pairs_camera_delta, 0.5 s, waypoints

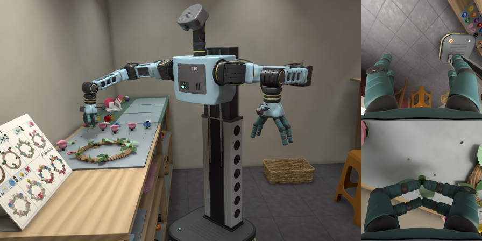R -508 38 1702, -5 98 20, 52 20 -83, 3, tips 19 -9 109, 19 10 109, -19 6 108, -19 -6 107. L 334 61 1120, 5 97 25, -68 -15 72, 112, tips 19 66 131, 19 -66 131, -19 -66 131, -19 66 131. Base. Camera 513, -5 -97 -25

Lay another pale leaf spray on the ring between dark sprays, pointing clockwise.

R: position x=+102 y=+32 z=-149 rotation rx=-1.3 ry=-20.7 rz=-5.8 grip=-3 thumb thumb_x=+0 thumb_y=+5 thumb_z=-3 index index_x=+0 index_y=-7 index_z=-5 middle middle_x=+0 middle_y=-5 middle_z=-3 ring ring_x=+0 ring_y=+5 ring_z=-3 | L: position x=+0 y=+0 z=+0 rotation rx=+0.1 ry=+0.0 rz=+0.0 | base forward=+0 left=+0 turn_left=+0.0
